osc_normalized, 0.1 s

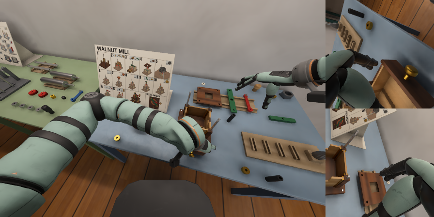R 421 -303 241, 1 -1 -100, 86 51 0, 81, tips 13 -10 103, 18 89 104, 3 90 105. L 310 -131 78, 38 9 -92, 21 96 18, 81, tips 12 19 99, 17 -94 102, 4 -97 101. Base. Head 0 43. Camera 166 -2 514, 60 0 -80, 0 -100 0

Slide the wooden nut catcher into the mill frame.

[0.000, 0.000, 0.000, 0.000, 0.000, 0.000, -1.00, 0.000, 0.000, 0.000, 0.000, 0.000, 0.000, 0.000, 0.000, 0.000, -0.033, 0.003, -0.001, -0.040, 0.030, -0.028, -1.00, 0.003, -0.034, 0.017, 0.000, 0.026, 0.007, 0.000, 0.037, 0.013, 0.000, 0.000, 0.000, 0.000, 0.000]
